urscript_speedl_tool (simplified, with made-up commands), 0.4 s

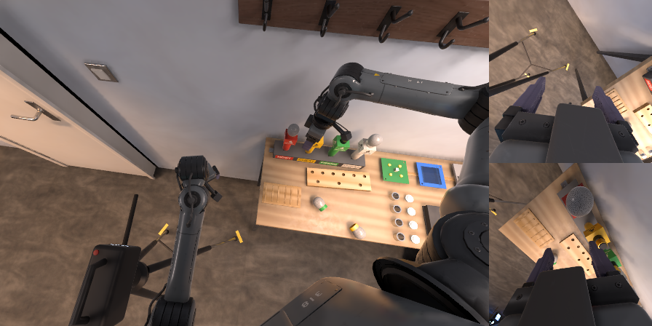R 253 700 370, 0 100 1, 51 0 86, 70. L -150 727 206, -6 99 10, 85 0 53, 94. Base. Camera 967, 0 93 36, 100 0 0

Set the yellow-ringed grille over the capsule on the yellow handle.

right: speedl(in_tool([-0.056, -0.024, -0.001, 0.01, -0.01, -0.72]), a=5)
right: rq_move(66)
left: speedl(in_tool([0.000, 0.000, 0.000, 0.00, 0.00, 0.00]), a=5)
left: rq_move(0)
set_base([0.000, 0.000, 0.000])
